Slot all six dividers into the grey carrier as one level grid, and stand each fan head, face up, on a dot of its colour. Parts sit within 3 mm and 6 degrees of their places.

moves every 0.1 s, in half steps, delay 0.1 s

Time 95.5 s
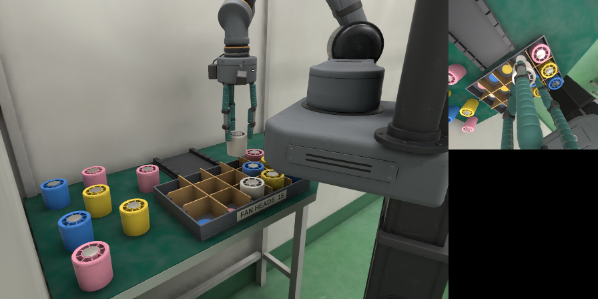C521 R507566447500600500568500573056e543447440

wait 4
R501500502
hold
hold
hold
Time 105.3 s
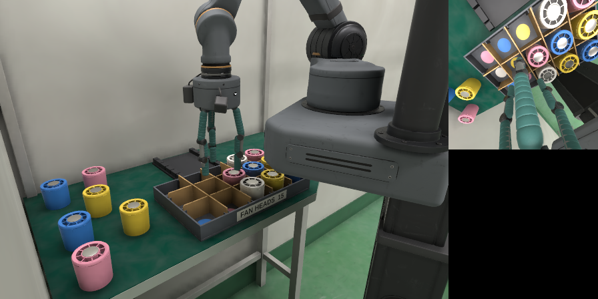C521 R492574411499600500566500575072e524452422

R431500422498494501500
R431502422499492503500
R431502422499492503500
R431500422499494503500
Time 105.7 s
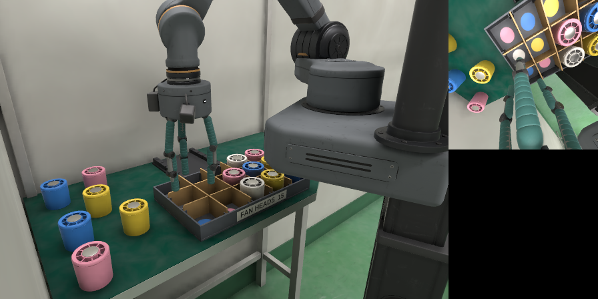C521 R479574396500600500563500577072e512457414

R429500422499494503500
R429500422499494503500
R431502422499494503500
R431502422499494503500
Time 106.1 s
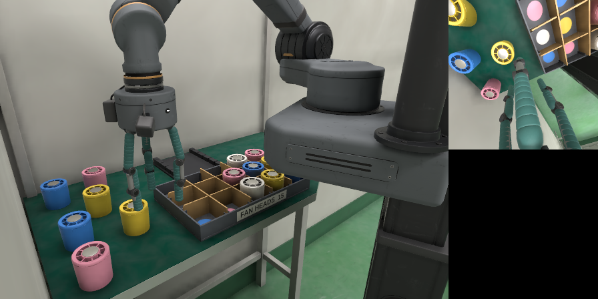C521 R462574378499600499559501581072e500464404

R432504424499492503500
R435506427
R446512440499496503500
R463516458
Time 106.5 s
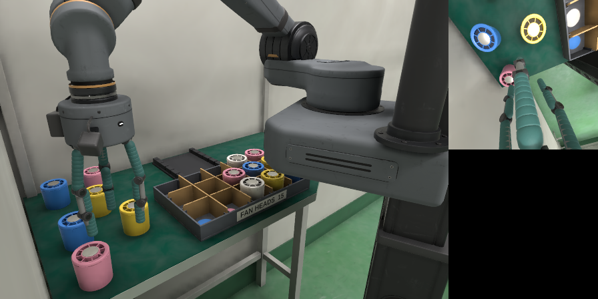C521 R448575361499600499555501583072e488471393

R480512479
R493506492
hold
hold
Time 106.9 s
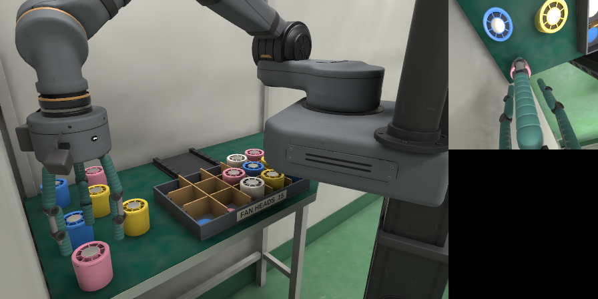C521 R442577355499600499555502584072e483475388

hold
R497508499
R496516495
R495520491
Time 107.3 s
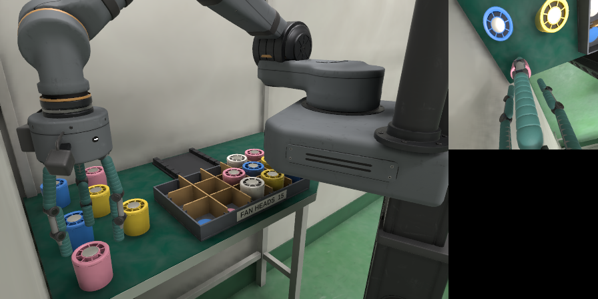C521 R442578355498600499554502584072e483475388

R495522491
R497526497
R500526500500500500479
R500518500
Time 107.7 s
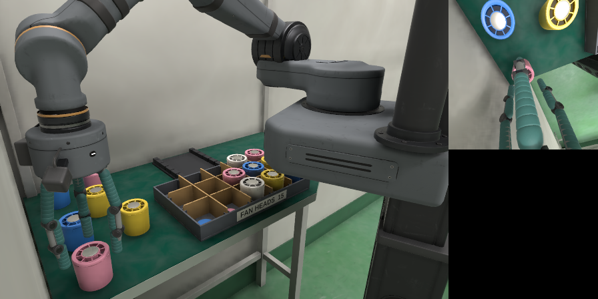C521 R441583354498600499555502584072e481479386

hold
hold
R500500500
hold
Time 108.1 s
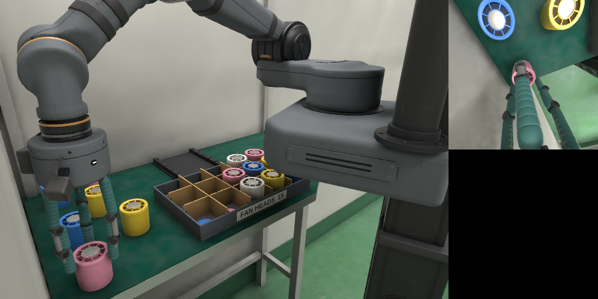C521 R441585354498600499555502584057e481480386

R500496500500500500492
R500480500
R501460502e511480509
R508442506500500500504e520470516
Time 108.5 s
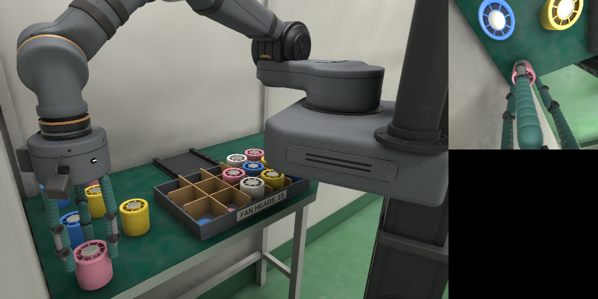C521 R441584354498600499555502584056e481479386

R517434513
R535440528
R552454542
R569468555
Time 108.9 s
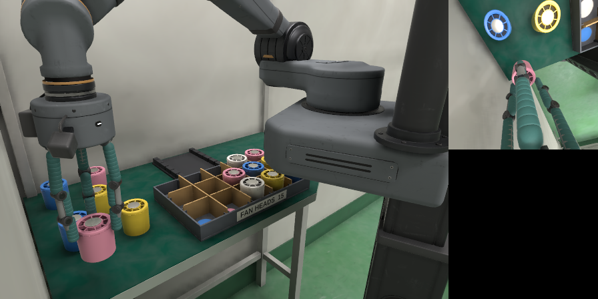C521 R445571357498600498555503584056e487471391

R581480565
R587492570
R589498571
R589500569499500498500
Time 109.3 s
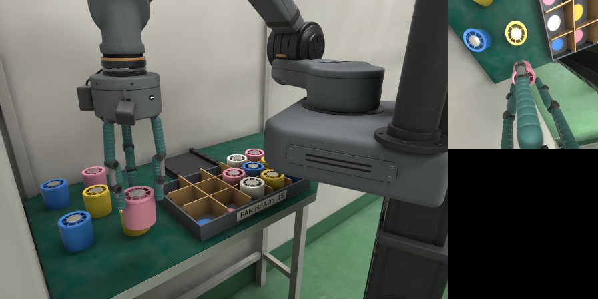C521 R462566370497600498555503584056e502461402

R589498569
R589498569
R587500570e556462540
R587500570e551462540
